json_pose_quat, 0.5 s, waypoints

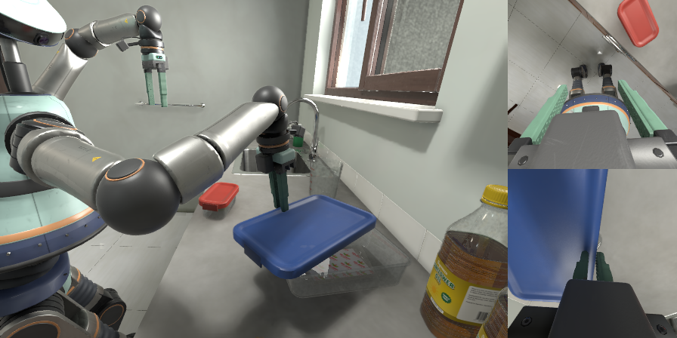R 409 -495 152, 19 -6 -98, 15 99 -4, 11. L 347 -26 352, 0 0 -100, 0 -100 0, 80. Camera 15 -791 404, 67 66 -33, 71 -71 3
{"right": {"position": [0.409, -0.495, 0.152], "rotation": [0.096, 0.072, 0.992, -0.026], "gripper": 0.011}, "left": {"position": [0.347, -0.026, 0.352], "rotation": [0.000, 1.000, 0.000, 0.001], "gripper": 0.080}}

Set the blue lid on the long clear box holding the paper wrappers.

{"right": {"position": [0.510, -0.528, 0.149], "rotation": [0.100, 0.251, 0.961, -0.062], "gripper": 0.001}, "left": {"rotation": [0.000, 1.000, 0.000, 0.000]}}
